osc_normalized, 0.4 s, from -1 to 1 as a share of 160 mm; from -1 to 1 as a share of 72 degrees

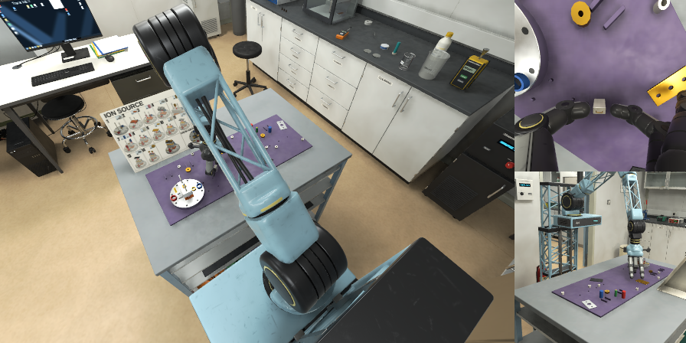R 685 -89 29, 0 0 -100, 69 -73 0, 30, tips 0 -28 158, 30 125 157, 0 26 160, -30 122 160. Base. Camera 0 159 913, 49 -36 -80, -59 -81 0

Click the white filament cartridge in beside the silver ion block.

[-0.004, -0.004, -0.004, 0.000, 0.000, 0.000, 0.68, 0.000, 0.031, 0.000, 0.000, 0.000, 0.000, 0.000, -0.022, 0.001, 0.000, 0.000, 0.000, 0.000, 0.000, 0.000]
